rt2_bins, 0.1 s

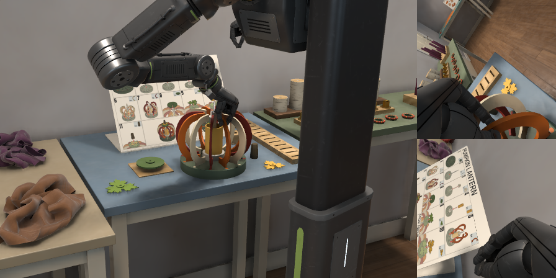R 574 -327 1111, 0 0 -100, 82 58 0, 0, tips 13 37 104, 20 44 105, 5 42 106, -8 35 51, -18 34 46. L 280 2 969, 20 -6 -98, 28 96 0, 0, tips 12 -29 104, 14 -46 106, 6 -38 54, -8 -35 49, -18 -35 44. Base. Camera -823 1020 1472, 71 -61 -35, -65 -76 1

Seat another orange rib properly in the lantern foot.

0 128 128 128 128 128 128 255 128 128 128 128 128 128 128 128 128 128 128 128 128 128 128 128 128 128 128 128 128 247 128 129 128 128 127 128 128 128 128 128 128 128 128 128 128 128 128 128
